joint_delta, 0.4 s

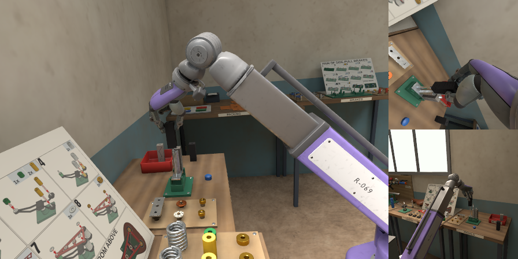R joints 22 134 160 -18 -92 -22, 563 -283 1021, -14 -45 -88, 96 -29 0, 19, tips 15 29 122, 24 63 123, 6 63 123, -8 28 65, -16 30 56. Torso joints 263. Base. Camera 632 365 1181, -20 -94 -26, -97 23 -9

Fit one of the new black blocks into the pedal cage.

R502496497501504500485t501513496i499494499m499493497r500500499l501500502 B500500500
